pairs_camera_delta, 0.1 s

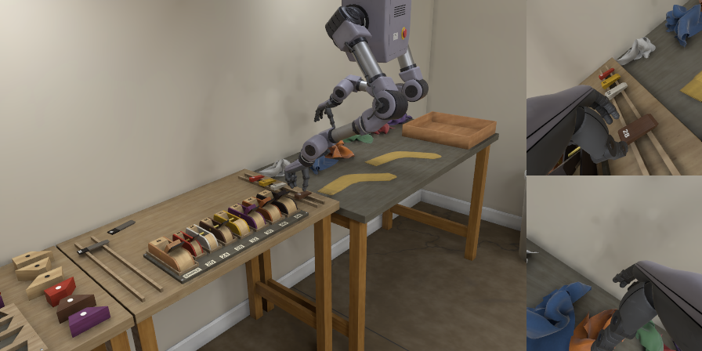R 307 -262 2328, 7 85 52, -61 -37 70, 96, tips 15 -12 123, 26 105 124, 5 106 125, -16 106 122, -40 102 103. L 144 43 1897, 7 92 38, 69 24 -69, 40, tips 15 -19 124, 23 -74 126, 5 -74 126, -11 -40 66, -27 -38 59. Base. Camera 1698, -6 -92 -39

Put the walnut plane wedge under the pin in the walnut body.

R: position x=+0 y=+0 z=+0 thumb thumb_x=+0 thumb_y=+0 thumb_z=+0 | L: position x=+1 y=+19 z=+8 rotation rx=+0.2 ry=-0.4 rz=-0.3 grip=-1 thumb thumb_x=+0 thumb_y=+0 thumb_z=+0 index index_x=+0 index_y=-1 index_z=+0 middle middle_x=+0 middle_y=-1 middle_z=+0 ring ring_x=+0 ring_y=+0 ring_z=+0 little little_x=+0 little_y=+0 little_z=+0 | base forward=+0 left=+0 turn_left=+0.0
